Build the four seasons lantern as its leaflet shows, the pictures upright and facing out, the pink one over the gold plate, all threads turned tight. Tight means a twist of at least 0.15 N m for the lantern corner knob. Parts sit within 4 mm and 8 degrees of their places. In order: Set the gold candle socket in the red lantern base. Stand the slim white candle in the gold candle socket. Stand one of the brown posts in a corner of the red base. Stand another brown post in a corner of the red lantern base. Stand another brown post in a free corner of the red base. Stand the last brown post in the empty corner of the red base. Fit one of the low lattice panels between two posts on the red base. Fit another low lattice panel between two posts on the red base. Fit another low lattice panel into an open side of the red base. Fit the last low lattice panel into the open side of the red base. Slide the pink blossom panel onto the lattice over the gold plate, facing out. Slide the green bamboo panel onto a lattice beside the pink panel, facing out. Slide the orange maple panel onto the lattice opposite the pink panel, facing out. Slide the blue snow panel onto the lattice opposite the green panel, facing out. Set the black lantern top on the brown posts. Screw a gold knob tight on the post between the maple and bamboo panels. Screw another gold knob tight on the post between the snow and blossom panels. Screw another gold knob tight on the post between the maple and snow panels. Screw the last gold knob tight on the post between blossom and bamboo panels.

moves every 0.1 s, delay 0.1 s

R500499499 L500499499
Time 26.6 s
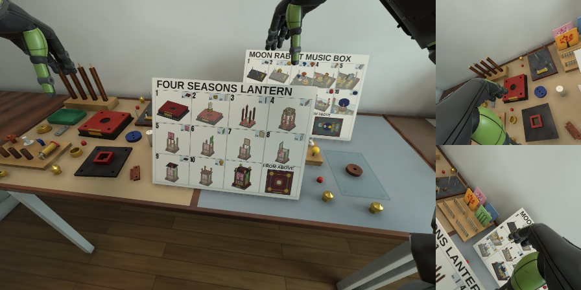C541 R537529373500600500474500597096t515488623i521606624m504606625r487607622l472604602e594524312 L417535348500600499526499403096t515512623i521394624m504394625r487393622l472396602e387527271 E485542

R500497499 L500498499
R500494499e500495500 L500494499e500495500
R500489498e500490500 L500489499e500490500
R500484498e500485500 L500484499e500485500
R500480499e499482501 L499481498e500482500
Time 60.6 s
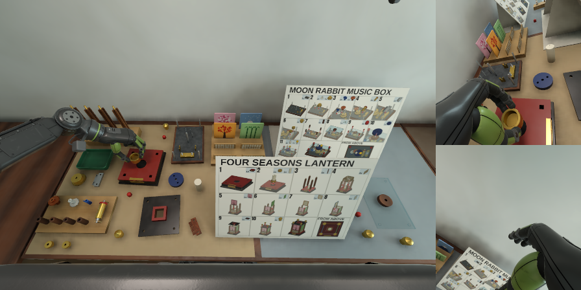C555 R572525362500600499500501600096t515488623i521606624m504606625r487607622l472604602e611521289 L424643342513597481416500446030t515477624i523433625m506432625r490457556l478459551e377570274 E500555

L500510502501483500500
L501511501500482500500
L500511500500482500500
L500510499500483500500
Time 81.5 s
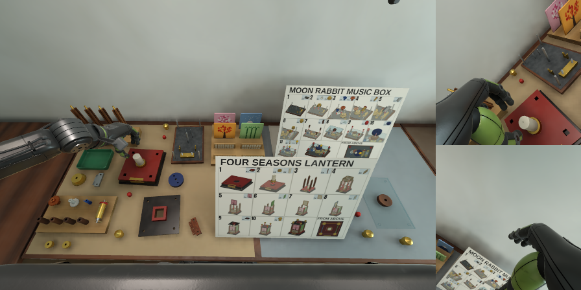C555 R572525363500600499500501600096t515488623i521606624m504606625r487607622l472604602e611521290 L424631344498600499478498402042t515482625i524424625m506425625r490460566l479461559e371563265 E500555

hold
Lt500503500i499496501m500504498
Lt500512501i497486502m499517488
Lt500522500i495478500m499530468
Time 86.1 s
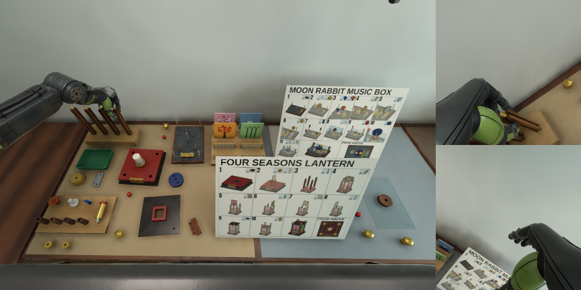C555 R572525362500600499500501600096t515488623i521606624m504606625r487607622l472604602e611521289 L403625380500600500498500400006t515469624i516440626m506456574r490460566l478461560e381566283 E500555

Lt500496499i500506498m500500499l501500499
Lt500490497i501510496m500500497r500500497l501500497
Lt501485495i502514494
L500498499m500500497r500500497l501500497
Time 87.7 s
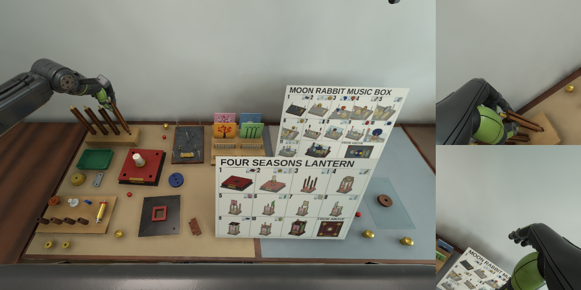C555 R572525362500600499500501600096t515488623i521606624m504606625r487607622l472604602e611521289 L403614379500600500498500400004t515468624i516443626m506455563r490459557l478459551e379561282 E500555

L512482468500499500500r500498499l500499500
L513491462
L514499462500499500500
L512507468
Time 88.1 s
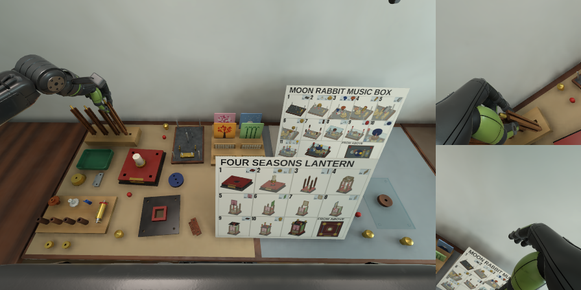C555 R572525362500600499500501600096t515488623i521606624m504606625r487607622l472604602e611521289 L408608366499600501500501400004t515468625i516443625m506455563r490457556l478458551e373558272 E500555

L510513475499499500500
L507517483
L504518491
L501512496
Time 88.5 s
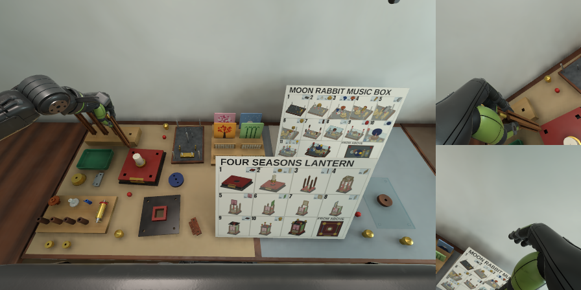C555 R572525363500600499500501600096t515488623i521606624m504606625r487607622l472604602e611521290 L412614357499600500501500400004t515468625i516443625m506455563r490457556l478458551e371559268 E500555

hold
hold
hold
L500501499
L500504500
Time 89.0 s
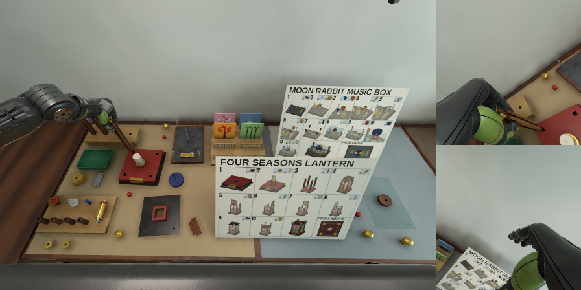C555 R572525362500600499500501600096t515488623i521606624m504606625r487607622l472604602e611521290 L412616357499600500501500400004t515468625i516443625m506455563r490457556l478458551e371559268 E500555

L501506500i502514495
L501505500
hold
L500500499
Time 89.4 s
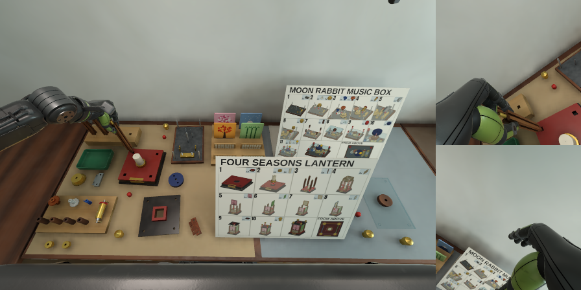C555 R572525362500600499500501600096t515488623i521606624m504606625r487607622l472604602e611521290 L412619357499600500501500400004t515468624i516443626m506455563r490457556l478458551e372560268 E500555

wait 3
L501499499
hold
L502500499
hold
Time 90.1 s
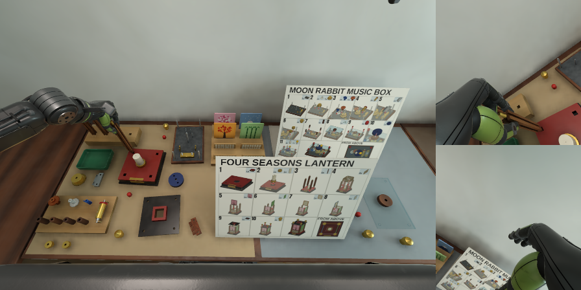C555 R572525362500600499500501600096t515488623i521606624m504606625r487607622l472604602e611521290 L412619357499600500501500400004t515468624i516442626m506455563r490457556l478458551e372560268 E500555

hold
hold
L500499499
L500501499
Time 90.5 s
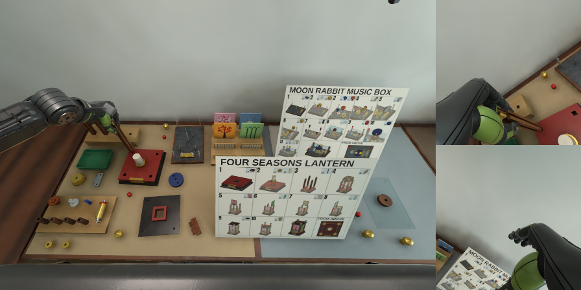C555 R572525362500600499500501600096t515488623i521606624m504606625r487607622l472604602e611521290 L412620357499600500501500400004t515468624i516442626m506455563r490457556l478458551e372560268 E500555

L500505499
L501508499
hold
L500501499
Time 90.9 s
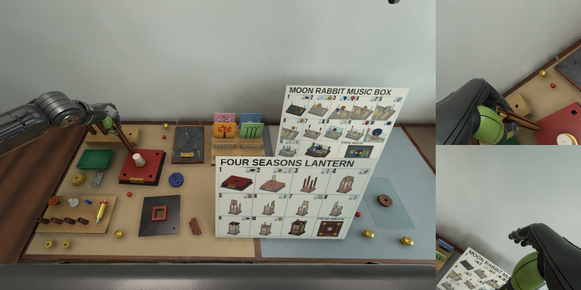C555 R572525362500600499500501600096t515488623i521606624m504606625r487607622l472604602e611521290 L412622357499600500501500400004t515468624i516442626m506455563r490457556l478458551e372561269 E500555

hold
hold
L500502499
L500506500
L500509500
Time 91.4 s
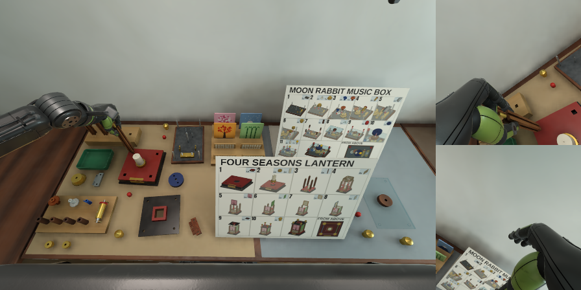C555 R572525362500600499500501600096t515488623i521606624m504606625r487607622l472604602e611521290 L412623357499600500501500400004t515468624i516442626m506455563r490457556l478458551e372562269 E500555

L500508500e501500503
L500505500
hold
hold
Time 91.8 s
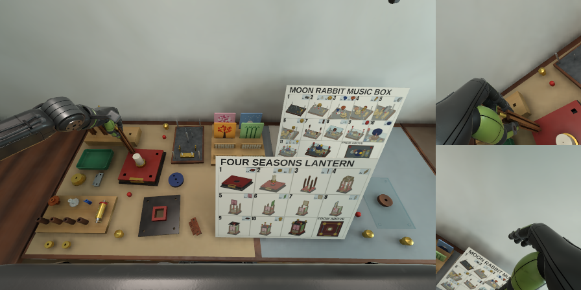C555 R572525362500600499500501600096t515488623i521606624m504606625r487607622l472604602e611521290 L412626358499600500501500400004t515467624i516442626m506455563r490457556l478458551e373562270 E500555

Lt502489496i502511496
Lt501496499i501504499
L500499499t500501500i500499500
Lt500503500i499497500
Lt500505500i499495500
Lt500508500i499490499m500501505r500502504l501502502
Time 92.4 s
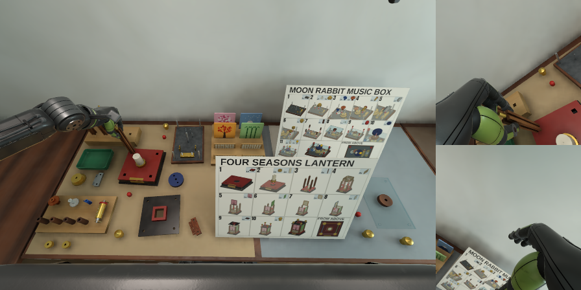C555 R572525363500600499500501600096t515488623i521606624m504606625r487607622l472604602e611521290 L412626357499600500501500400009t515471624i515439626m506455562r490457556l478458551e373562270 E500555

Lt500504500i499493500m500501504l500501503
Lt500501500i500496500m500501507r500502507l500502505
Lt500498500r500500504l500500504
Lm500499504r500500504l500500502
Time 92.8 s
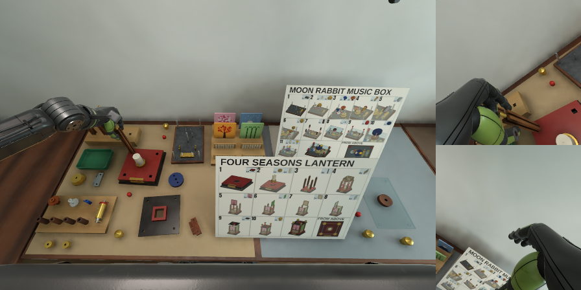C555 R572525362500600499500501600096t515488623i521606624m504606625r487607622l472604602e611521290 L412626357499600500501500400016t515475624i515432626m506457569r490459562l478460555e373562270 E500555

Li500501500m500499503l500500502
Lm500500502r500500502
Lm500500502
L500497499m500500502r500501501l501500501
L500487499l501500501
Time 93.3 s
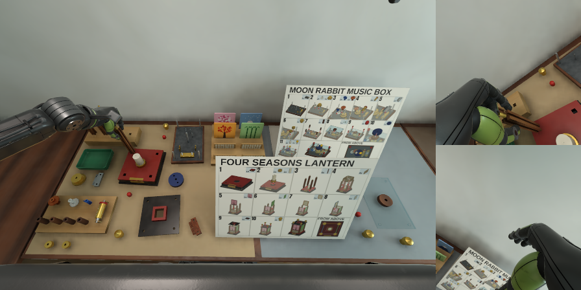C555 R572525362500600499500501600096t515488623i521606624m504606625r487607622l472604602e611521290 L412626357499600500501500400014t515474624i515432626m506456573r490459565l478460558e373562269 E500555

L500476499r500501501
L501471499l500501501
L500471500t500502500i500498500
L493476506
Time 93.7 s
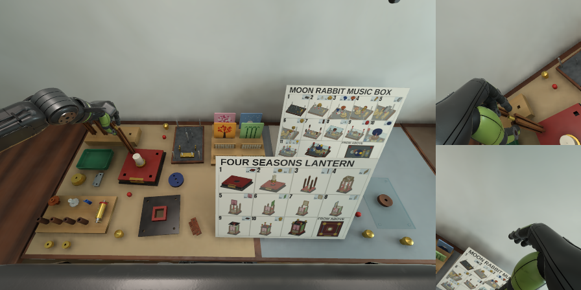C555 R572525362500600499500501600096t515488623i521606624m504606625r487607622l472604602e611521290 L412617357499600500501500400014t515474624i515433626m506456574r491460566l479461559e372559269 E500555

L486480514
L479482522500501500500
L475482526
L473482527500501500500
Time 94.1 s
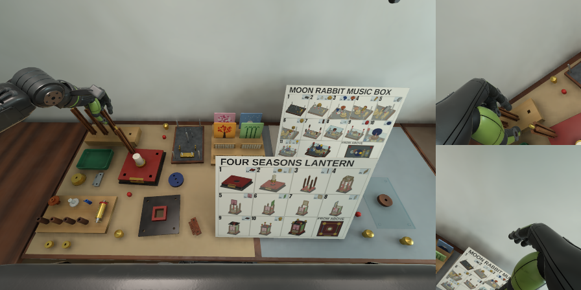C555 R572525363500600499500501600096t515488623i521606624m504606625r487607622l472604602e611521290 L405609365500600500500500400017t515476625i515431626m506456574r491460566l479461560e373557272 E500555

L473484527
L475489525
L478496522500501500500
L485507515
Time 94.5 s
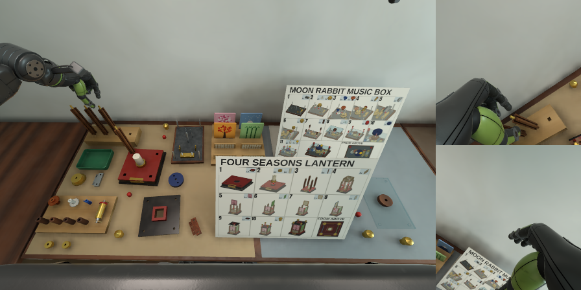C555 R572525362500600499500501600096t515488623i521606624m504606625r487607622l472604602e611521289 L394604376500600499499499400017t515476625i515431626m506456574r491460566l479461560e377557279 E500555

L491513508
L496511502
hold
hold
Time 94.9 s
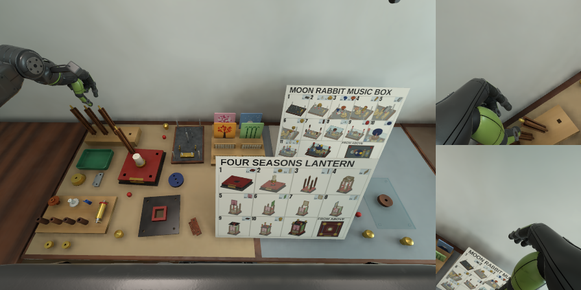C555 R572525362500600499500501600096t515488623i521606624m504606625r487607622l472604602e611521289 L390608380500600499498499400017t515476625i515431626m506456574r490460566l479461560e378559281 E500555

hold
L501510500
L501521501501500500500e503505504
L501526501
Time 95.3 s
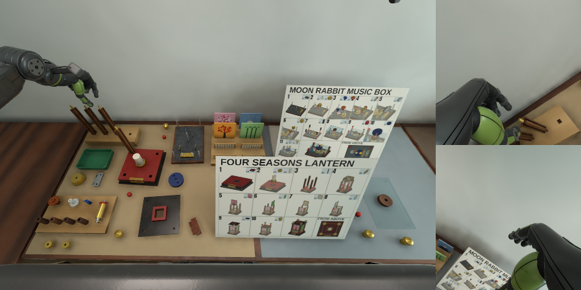C555 R572524362500600499500501600096t515488623i521606624m504606625r487607622l472604602e611521290 L390611380500600499498499400017t515476625i515431626m506456574r490460566l479461560e378560281 E500555

L501525500
L501525499
L500523498
L501513498
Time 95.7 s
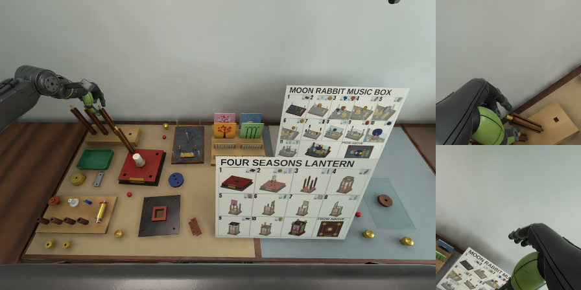C555 R572525362500600499500501600096t515488623i521606624m504606625r487607622l472604602e611521289 L390622380500600500498500400017t515476625i515431626m506456574r490460566l479461560e380564282 E500555

L501503499
hold
L500499499t501494500i500506500
hold
